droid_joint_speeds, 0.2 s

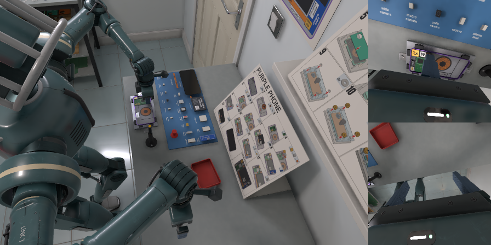R joints -13 124 21 119 -58 78 -144, 358 -320 281, 0 0 -100, 0 -100 0, 110. L joints 79 64 -103 122 -107 74 -120, 354 259 34, 0 0 -100, -1 -100 0, 0. Torso joints 392. Base. Camera 302 -531 1004, 16 55 -82, 97 -22 4

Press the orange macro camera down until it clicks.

[0.00, 0.00, 0.00, 0.00, 0.00, 0.00, 0.00, 0.00, -0.01, -0.01, 0.00, -0.01, -0.01, -0.01, 0.00, 1.00, 0.000, 0.000, 0.000, 0.00]
